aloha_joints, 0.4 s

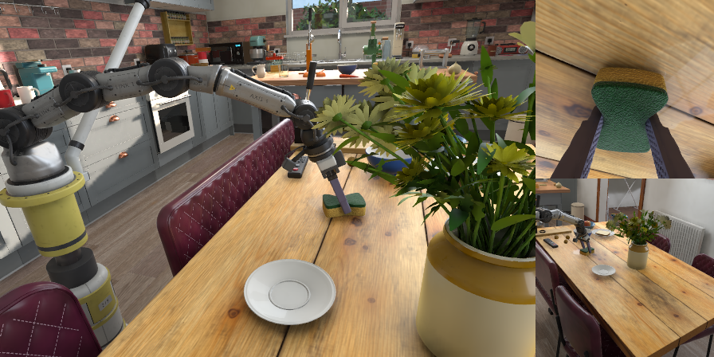R joints -17 69 7 39 1 43 -3, 692 220 23, 36 13 -92, -33 94 0, 44. Camera 758 -487 389, -32 87 -39, 95 32 -6
[-0.303, 1.196, 0.122, 0.674, 0.022, 0.759, -0.044, 0.55]

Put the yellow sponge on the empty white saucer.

[-0.219, 1.085, 0.137, 0.750, 0.060, 0.784, -0.148, 0.52]
